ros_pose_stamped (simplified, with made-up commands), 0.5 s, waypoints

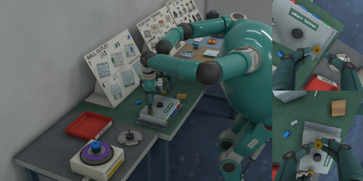R 424 219 91, 1 0 -100, -100 4 -1, 17, tips 0 -18 145, 12 17 147, -12 15 146. L 469 360 98, 0 0 -100, -18 98 0, 33, tips 0 26 145, 12 -25 147, -12 -24 147. Base. Camera 231 1688 955, 19 -85 -50, -98 -19 -5
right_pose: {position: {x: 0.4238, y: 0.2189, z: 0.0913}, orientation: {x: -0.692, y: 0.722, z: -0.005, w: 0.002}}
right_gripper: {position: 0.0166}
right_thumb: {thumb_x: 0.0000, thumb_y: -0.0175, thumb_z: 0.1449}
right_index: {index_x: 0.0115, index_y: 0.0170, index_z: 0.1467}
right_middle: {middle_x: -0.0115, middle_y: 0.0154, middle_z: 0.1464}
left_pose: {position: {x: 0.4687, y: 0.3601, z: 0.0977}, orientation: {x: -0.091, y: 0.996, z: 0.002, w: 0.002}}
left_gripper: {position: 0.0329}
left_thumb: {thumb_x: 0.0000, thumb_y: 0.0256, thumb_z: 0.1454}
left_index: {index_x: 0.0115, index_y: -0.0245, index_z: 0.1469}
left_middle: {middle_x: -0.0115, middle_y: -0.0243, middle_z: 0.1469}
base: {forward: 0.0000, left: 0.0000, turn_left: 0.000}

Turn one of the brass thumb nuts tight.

right_pose: {position: {x: 0.4231, y: 0.2115, z: 0.0844}, orientation: {x: -0.688, y: 0.725, z: -0.007, w: 0.004}}
right_gripper: {position: 0.0017}
right_thumb: {thumb_x: 0.0000, thumb_y: -0.0094, thumb_z: 0.1418}
right_index: {index_x: 0.0115, index_y: 0.0096, index_z: 0.1440}
right_middle: {middle_x: -0.0115, middle_y: 0.0091, middle_z: 0.1444}
left_pose: {position: {x: 0.4686, y: 0.3601, z: 0.0977}, orientation: {x: -0.091, y: 0.996, z: 0.002, w: 0.002}}
left_gripper: {position: 0.0324}
left_thumb: {thumb_x: 0.0000, thumb_y: 0.0254, thumb_z: 0.1453}
left_index: {index_x: 0.0115, index_y: -0.0244, index_z: 0.1470}
left_middle: {middle_x: -0.0115, middle_y: -0.0242, middle_z: 0.1470}
base: {forward: 0.0000, left: 0.0003, turn_left: 0.000}
